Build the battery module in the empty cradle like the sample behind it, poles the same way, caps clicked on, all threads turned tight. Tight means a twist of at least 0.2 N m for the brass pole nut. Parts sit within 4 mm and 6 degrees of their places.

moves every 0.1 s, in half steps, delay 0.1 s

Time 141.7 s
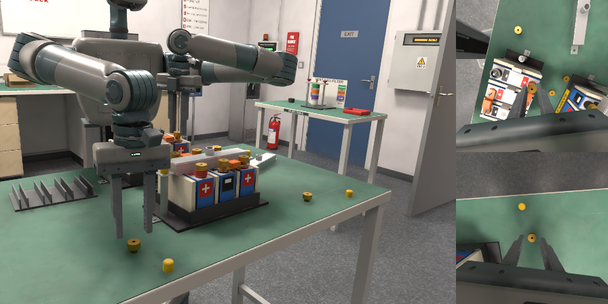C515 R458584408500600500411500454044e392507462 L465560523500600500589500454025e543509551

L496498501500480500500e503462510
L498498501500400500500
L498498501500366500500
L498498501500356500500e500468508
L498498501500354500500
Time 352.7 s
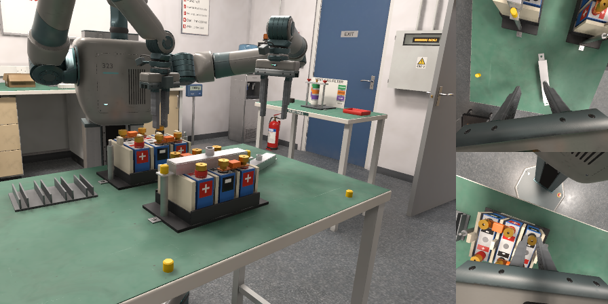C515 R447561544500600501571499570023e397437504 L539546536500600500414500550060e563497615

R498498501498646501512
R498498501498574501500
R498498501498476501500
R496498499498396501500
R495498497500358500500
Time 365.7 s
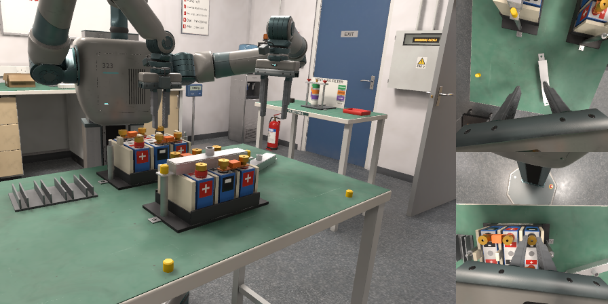C515 R447561544500600501585500553025e397436505 L539546536500600500414500550060e563497615

R498500501500502500500
hold
hold
hold
R500482492 L493520512
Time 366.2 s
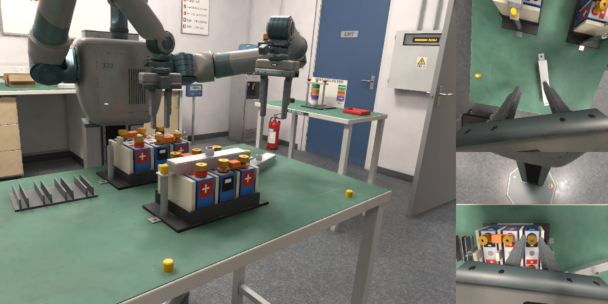C515 R448561544500600501585500552034e397436505 L539546536500600500414500550060e563497615

R501466477498500499500 L487546527
R510456443495498497500 L480582546
R514458410493496496503 L476602558
R523466376492496494500 L472616567
R525476355492494494500 L472616567
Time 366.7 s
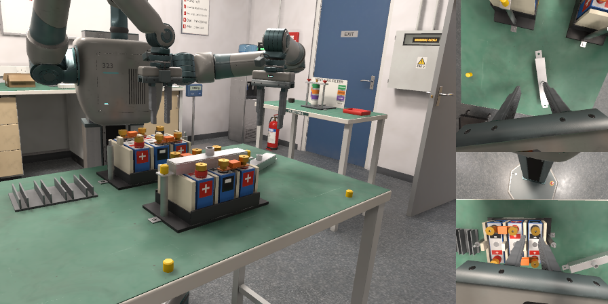C515 R449555536501600499585500553037e391436501 L537557542500600500414500550060e563502621

R526484344490494495500 L476600558
R527492341489494493500 L480576546e496524543
R528494343488494493500 L488546529
R530496343488494493500
R530498343488494493500
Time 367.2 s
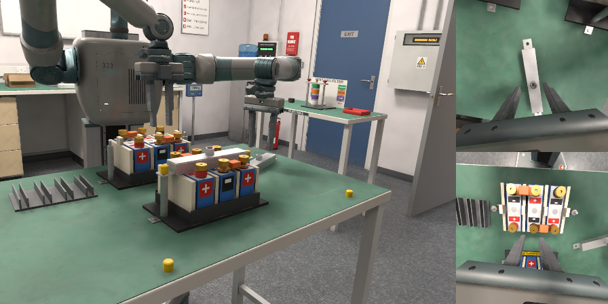C515 R455552505505600493583499556037e380443487 L533577553500600500414500550060e563510631

R529498341489496493500
R529498341489496491500e485544458
R529498341489494491500
R530496343487494491500
R528498343487494491500
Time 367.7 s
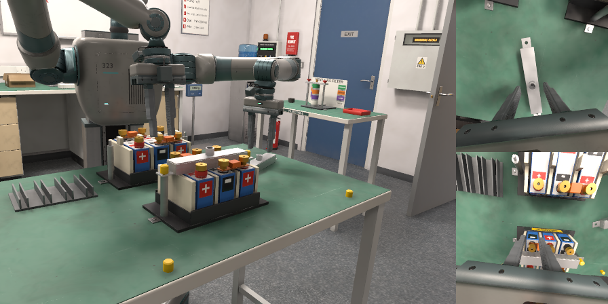C515 R462552472511599487580499559037e376452478 L532578553500600500414500550060e563510632

R529504347488494493500
R528510351489494493500
R528522358489496493500
R528534364489496491500e527568471
R526550371489496491500
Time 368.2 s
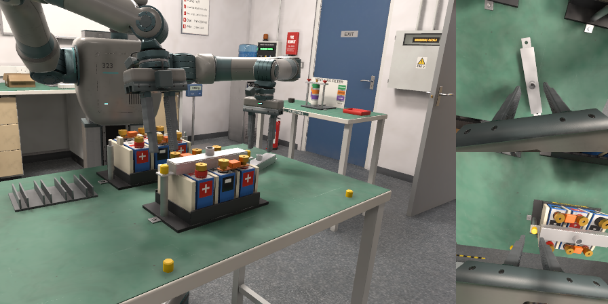C515 R468553440515597481578500563037e376464470 L532578553500600500414500550060e563510632

R525562375489494493500
R525576377491496492500
R525588382491496492500
R525598384491496492500
R525598388491496492500
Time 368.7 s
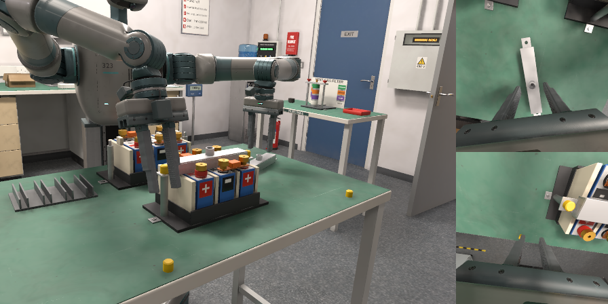C515 R473567413521595476576500565037e383482464 L532578553500600500414500550060e563510632

R521586404492496494500
R517566426492496494500
R509540455
hold
hold
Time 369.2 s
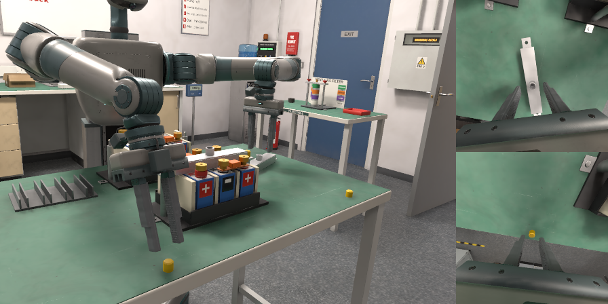C515 R477584394524593473574500567037e393503462 L532578553500600500414500550060e563510632

hold
hold
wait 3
R499496502
hold
hold
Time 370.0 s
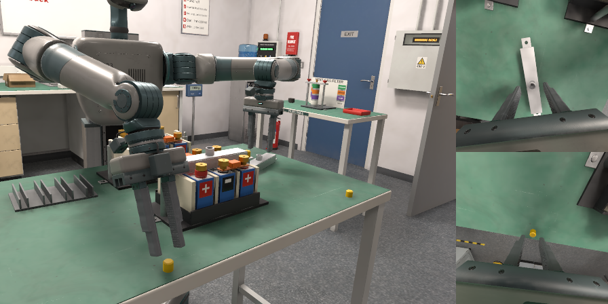C515 R477584393525593472574500567037e393504463 L532578553500600500414500550060e563510632

R499498502
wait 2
L496528501
L496556501
L496572501
L498564501
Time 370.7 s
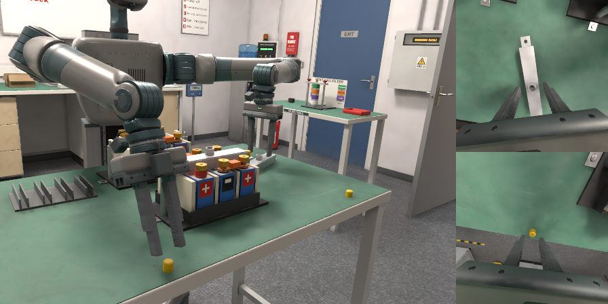C515 R477584393525593472574500567037e393504463 L532584553500600501414500550060e563511632

L498540501
L496520501
hold
hold
L498498501
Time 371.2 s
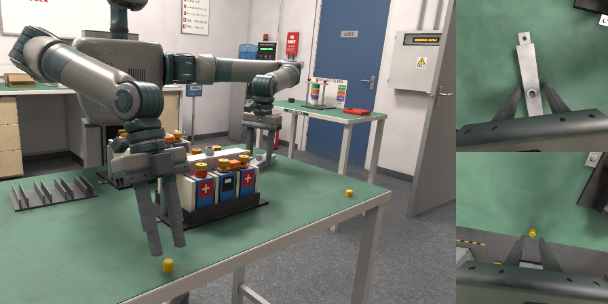C515 R477584393525593472574500567037e393504463 L532591553500600500414500550060e563514631

L498498501498500501471
hold
hold
L498498501
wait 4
L491478498500502500500
L482454495
